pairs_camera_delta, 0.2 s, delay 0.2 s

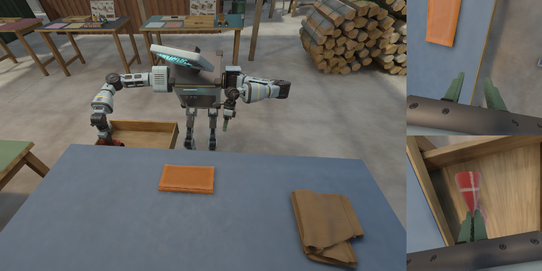R -664 33 1321, -3 65 76, 10 -75 65, 3. L 128 -44 1113, -16 92 36, 11 -35 93, 39. Base. Camera 1736, -4 -69 -72

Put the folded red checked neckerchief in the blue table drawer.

R: position x=+4 y=-10 z=+28 rotation rx=-7.3 ry=-0.2 rz=+0.5 grip=+2 | L: position x=+0 y=+0 z=+0 | base forward=+0 left=+0 turn_left=+0.0
